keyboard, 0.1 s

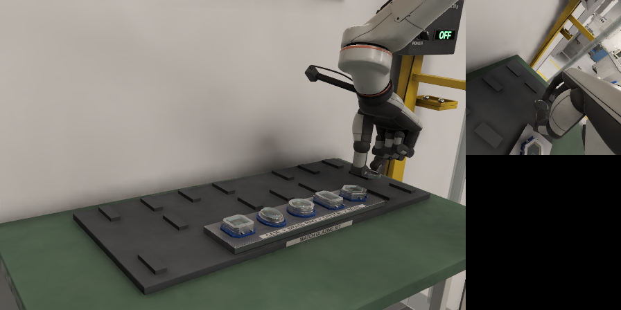R 304 325 948, -1 100 0, 68 0 73, 16, tips 25 40 155, 25 91 157, 9 64 90, -14 60 81, -31 59 73. Base. Camera 370, 2 30 95, 100 -5 0

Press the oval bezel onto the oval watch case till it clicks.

> a21 r3 s20 e1 x15
